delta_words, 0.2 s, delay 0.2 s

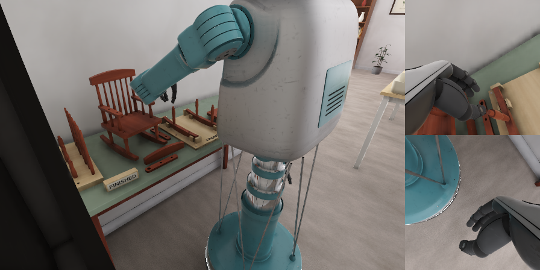R 452 794 892, 50 74 -45, -56 67 49, 30, tips 15 24 124, 21 69 125, 4 69 125. L -165 370 1018, 0 100 0, 86 0 -52, 27, tips 15 -24 125, 24 -66 125, 7 -67 125. Base. Camera 1260, 0 49 87, 100 0 0

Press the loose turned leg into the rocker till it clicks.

R right 0 open 1t500500500i500500500m500500500 L down 10 near 1 tipaway 0 close 2t500497500i500500500m500500500
